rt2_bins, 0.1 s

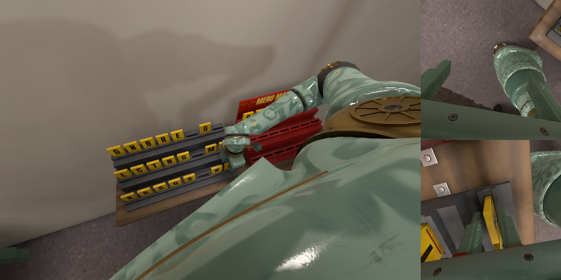R 262 -279 859, 0 0 -100, -94 33 0, 23. L 312 329 1070, 0 0 -100, 0 -100 0, 110. Base. Head -38 56. Camera 94 -44 1454, 44 -34 -83, -61 -79 0

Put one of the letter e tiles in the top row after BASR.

0 128 128 128 128 128 128 255 128 128 128 128 128 128 0 128 128 128 128 128
